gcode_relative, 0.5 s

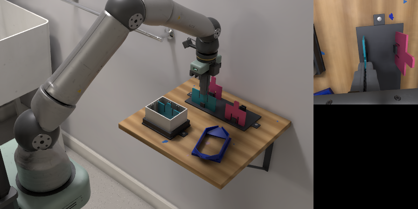R 615 -112 73, 0 0 -100, 100 1 0, 2. Base. Camera -418 -851 899, 60 56 -57, 68 -73 0

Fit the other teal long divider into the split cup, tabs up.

G91 G1 X-8.7 Y1.9 Z30.6 A0.0 B0.0 C0.0 S0.0
